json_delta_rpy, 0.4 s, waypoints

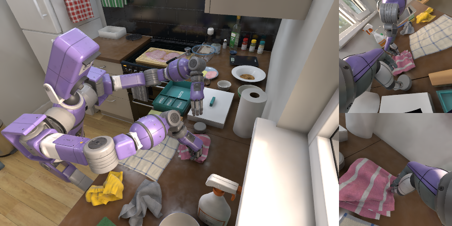R 645 29 32, 1 0 -100, 99 -12 1, 0, tips 13 39 125, 21 50 126, 3 50 126, -12 47 121. L 609 229 122, 10 -7 -99, -17 98 -9, 47, tips 15 -16 124, 21 -78 125, 4 -78 125, -12 -78 121. Base. Camera 724 -506 754, -24 71 -66, 96 29 -5

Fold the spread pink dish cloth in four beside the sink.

{"right": {"position": {"x": 0.2, "y": -0.6, "z": -10.5}, "rotation": {"roll": 0.0, "pitch": -0.7, "yaw": 0.0}, "thumb": {"thumb_x": 7.1, "thumb_y": 40.3, "thumb_z": -23.1}, "index": {"index_x": -3.3, "index_y": -26.3, "index_z": -14.2}, "middle": {"middle_x": 2.3, "middle_y": -12.8, "middle_z": -7.4}, "ring": {"ring_x": 0.0, "ring_y": -0.3, "ring_z": -0.3}}, "left": {"thumb": {"thumb_x": 0.1, "thumb_y": -0.1, "thumb_z": 0.0}, "index": {"index_x": 0.0, "index_y": 0.1, "index_z": 0.0}, "middle": {"middle_x": 0.2, "middle_y": 0.0, "middle_z": -0.6}, "ring": {"ring_x": 0.0, "ring_y": -0.1, "ring_z": 0.0}}}
